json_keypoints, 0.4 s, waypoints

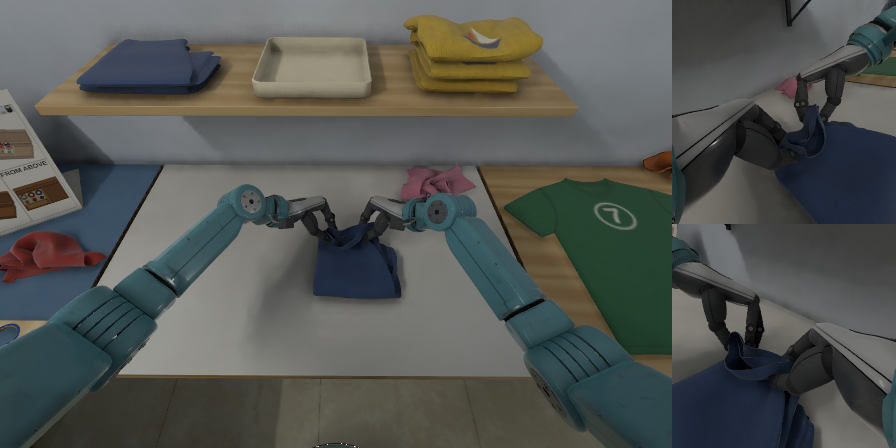R 572 -59 54, -10 50 -86, 96 27 5, 1, tips 15 33 125, 21 49 125, 8 48 126. L 566 9 55, -20 -53 -82, -88 47 -9, 1, tips 16 -33 125, 22 -48 125, 8 -49 126. Base. Head 0 50. Camera 130 0 606, 65 0 -76, 0 -100 0
{"right": {"points": [583.2, -119.9, 157.2, 561.6, -62.2, 53.7, 581.7, -56.6, 54.7], "thumb": [14.9, 32.7, 125.2], "index": [21.1, 48.7, 125.1], "middle": [8.1, 48.4, 126.1]}, "left": {"points": [590.4, 72.6, 153.9, 557.1, 13.4, 54.4, 575.5, 3.7, 56.2], "thumb": [15.7, -33.0, 125.5], "index": [22.4, -48.4, 125.1], "middle": [8.1, -49.4, 126.5]}, "base": [0.0, 0.0, 0.000], "head": [-0.001, 0.867]}

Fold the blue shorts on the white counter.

{"right": {"points": [596.2, -120.8, 141.8, 570.7, -63.1, 39.2, 589.9, -57.7, 39.4], "thumb": [18.1, 63.9, 112.5], "index": [18.9, 31.4, 116.3], "middle": [4.7, 37.5, 119.6]}, "left": {"points": [602.3, 71.9, 137.3, 566.4, 13.0, 38.7, 584.0, 3.6, 39.9], "thumb": [18.3, -64.7, 112.3], "index": [18.3, -30.9, 116.8], "middle": [5.1, -38.0, 120.3]}, "base": [-0.1, 0.0, 0.000], "head": [-0.001, 0.864]}
